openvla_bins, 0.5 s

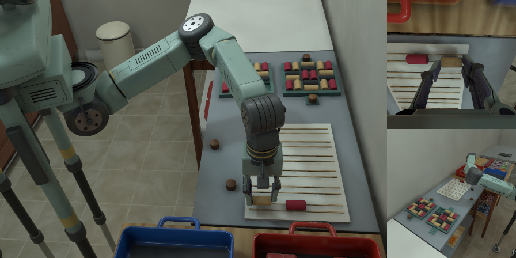R 160 152 917, 11 74 67, -99 1 15, 44. Base. Camera 795, -11 -74 -66

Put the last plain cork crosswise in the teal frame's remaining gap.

132 60 160 120 80 83 84 128 128 128
